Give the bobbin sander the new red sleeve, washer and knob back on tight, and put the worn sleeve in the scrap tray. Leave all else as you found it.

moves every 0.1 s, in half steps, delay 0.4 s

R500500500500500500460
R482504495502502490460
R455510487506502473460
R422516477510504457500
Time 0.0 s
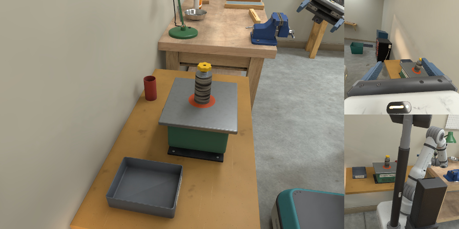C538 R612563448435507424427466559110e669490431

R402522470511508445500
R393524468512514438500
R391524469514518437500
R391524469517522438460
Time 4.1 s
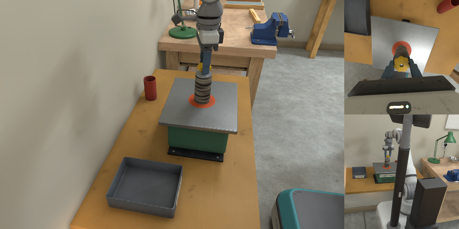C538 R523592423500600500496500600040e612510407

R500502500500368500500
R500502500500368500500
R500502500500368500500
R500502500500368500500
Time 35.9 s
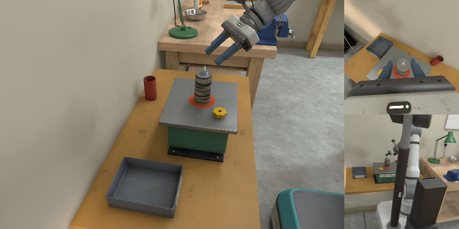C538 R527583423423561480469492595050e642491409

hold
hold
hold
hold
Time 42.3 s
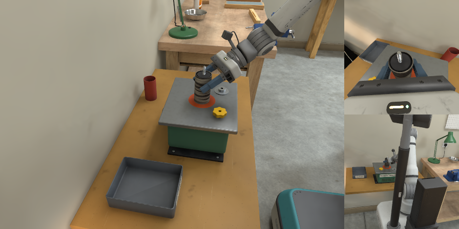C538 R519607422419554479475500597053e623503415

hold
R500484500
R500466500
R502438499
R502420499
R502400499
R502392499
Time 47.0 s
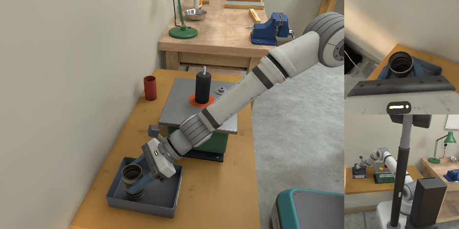C538 R466642354421554470465500594052e586553381

hold
hold
hold
hold
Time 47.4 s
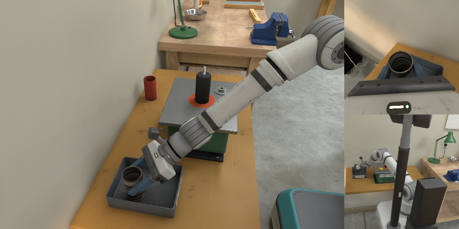C538 R466643354421554470465500594063e585553381

hold
R502478499
R503454501500500500510
R501424502
R503408507
R502396521
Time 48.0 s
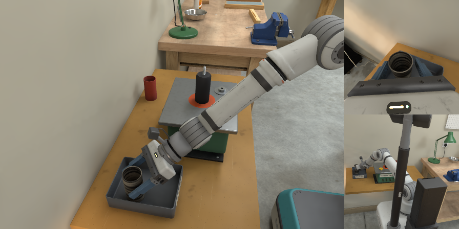C538 R466643354421554470465500594074e585553381

R505392537500502500500
R506394550
R507398556499502498500
R510406568499504498500
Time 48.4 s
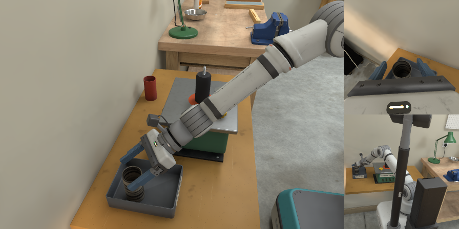C538 R466631354421553471465500594084e588545382

R509416581500506500500
R511436596
R512458608500504500500
R511478617500506500500
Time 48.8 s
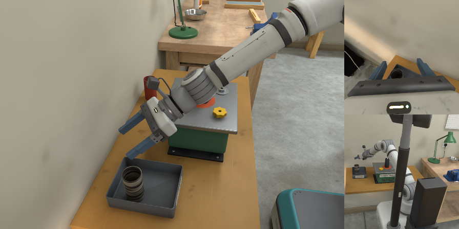C538 R467609363420553471466500594084e595531387

R512492619500508500500
R512498619500508500500
R510500620500506500500
R510498620500506500500
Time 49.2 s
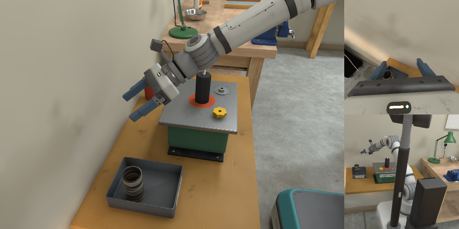C538 R469595385419553474470500595084e601522398

R511500622500506500500
R512500619501506502500
R513500621501506502500
R512500619500508500500
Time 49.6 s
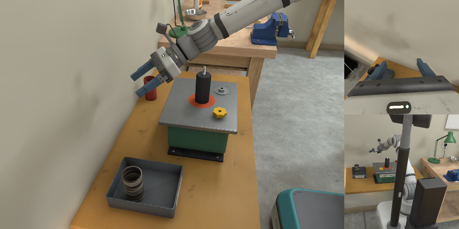C538 R471594409418553478474500597084e602522409

R512500619500508500500
R512502619500506500500
R512510619500506500500
R511526615500506500500
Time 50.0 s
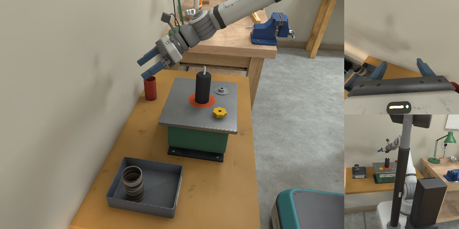C538 R473595430417553481478500598084e603523417

R511546606500506500500
R509568592501506502500
R508584579
R506598565500504500500
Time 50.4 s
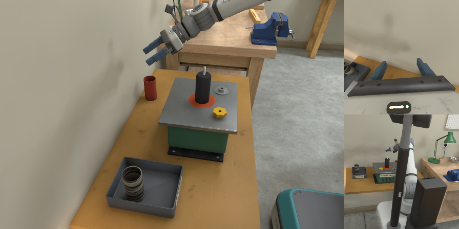C538 R476596457416553485483501599084e603530431

R505600557500504500500
R504586544
R504566533
R502534519
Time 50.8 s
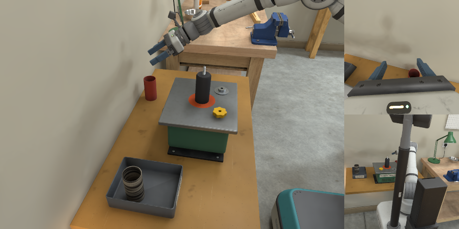C538 R477608473416552488486500599084e602539439

R501514508
hold
hold
hold
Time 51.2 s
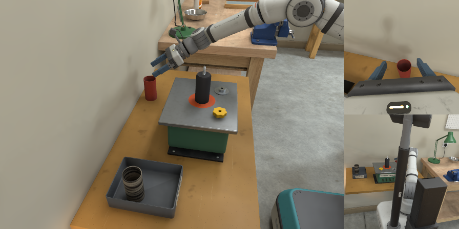C538 R478626483416552489488501599084e599554445

hold
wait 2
R488524497500502500492
R476550495
R466574493
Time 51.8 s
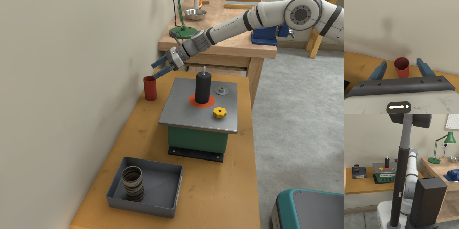C538 R478627484416552489488500599084e599555446

R465572495
R472556497
R481538497500500500474
R490518498
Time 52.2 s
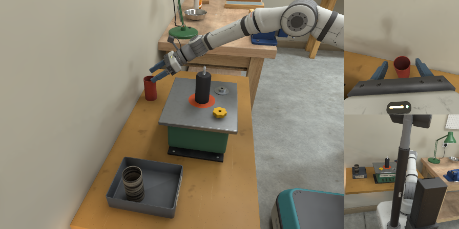C538 R475634483416553490488500599076e597559445

R497508499
hold
hold
R500500500
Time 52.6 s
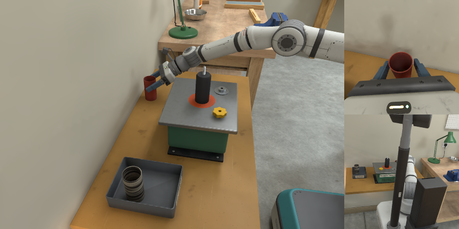C538 R470644482416553490488501599058e594577445

R500500500502500499497
hold
hold
hold
hold
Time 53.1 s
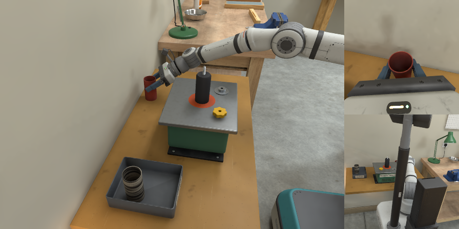C538 R470644482416553490488501599052e594577445

R500486500
R500470500
R500444500
R502428499
R503410497
R506398493
